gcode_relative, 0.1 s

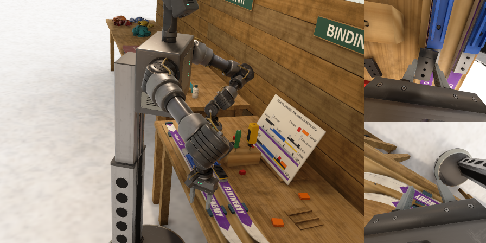R 282 -341 953, 0 0 -100, -95 31 0, 58. L 257 219 909, 0 0 -100, -93 -36 0, 39. Base. Camera 344 -1448 1836, -13 89 -44, 98 18 8

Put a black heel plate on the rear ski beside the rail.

T2 G91 G1 X-2.1 Y-3.5 Z-5.5 A-0.2 B-0.2 C1.0 S29.3
